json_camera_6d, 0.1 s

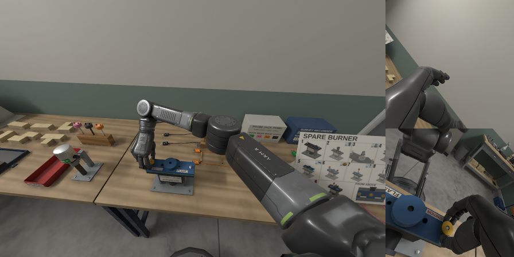R -179 142 547, -1 78 62, -19 61 -77, 26, tips 15 25 125, 24 66 125, 6 66 125, -10 40 66, -22 40 59. L -263 -133 134, 50 -48 73, 84 47 -27, 96, tips 15 12 123, 21 -106 124, 4 -106 125, -13 -107 122, -28 -104 102. Base. Head -15 38. Camera 1430, 1 -78 -63
{"right": {"position": [-0.179, 0.142, 0.547], "rotation": [0.982, 0.124, -0.141, -0.188, 0.607, -0.772], "gripper": 0.026, "thumb": [0.015, 0.025, 0.125], "index": [0.024, 0.066, 0.125], "middle": [0.006, 0.066, 0.125], "ring": [-0.010, 0.040, 0.066], "little": [-0.022, 0.040, 0.059]}, "left": {"position": [-0.263, -0.133, 0.134], "rotation": [0.213, -0.743, -0.635, 0.842, 0.470, -0.267], "gripper": 0.096, "thumb": [0.015, 0.012, 0.123], "index": [0.021, -0.106, 0.124], "middle": [0.004, -0.106, 0.125], "ring": [-0.013, -0.107, 0.122], "little": [-0.028, -0.104, 0.102]}, "base": [0.000, 0.000, 0.000], "head": [-0.262, 0.662]}

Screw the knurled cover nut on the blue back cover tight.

{"right": {"position": [-0.179, 0.141, 0.547], "rotation": [0.994, 0.069, -0.088, -0.111, 0.623, -0.775], "gripper": 0.022, "thumb": [0.015, 0.029, 0.124], "index": [0.023, 0.066, 0.125], "middle": [0.006, 0.065, 0.124], "ring": [-0.010, 0.040, 0.065], "little": [-0.021, 0.040, 0.059]}, "left": {"position": [-0.262, -0.133, 0.134], "rotation": [0.216, -0.742, -0.635, 0.841, 0.472, -0.266], "gripper": 0.096, "thumb": [0.015, 0.012, 0.123], "index": [0.021, -0.106, 0.124], "middle": [0.004, -0.106, 0.125], "ring": [-0.013, -0.107, 0.122], "little": [-0.028, -0.104, 0.102]}, "base": [0.000, 0.000, 0.000], "head": [-0.262, 0.662]}
